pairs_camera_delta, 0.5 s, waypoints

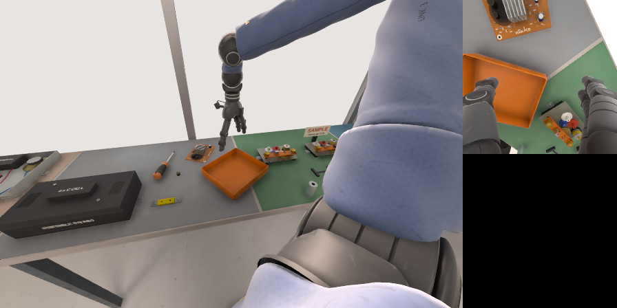R 6 -79 728, 1 79 61, 51 -53 68, 152, tips 0 -92 176, 15 90 178, -15 90 178. Base. Head -40 37. Camera 486, 0 -80 -60

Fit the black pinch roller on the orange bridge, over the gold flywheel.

position x=-24 y=+10 z=-9 rotation rx=+0.1 ry=+10.7 rz=+8.1 grip=-22 thumb thumb_x=+0 thumb_y=+15 thumb_z=+0 index index_x=+0 index_y=-15 index_z=+0 middle middle_x=+0 middle_y=-16 middle_z=+0 | base forward=+0 left=+0 turn_left=+0.0 | head pan=+0.1 tilt=+0.0
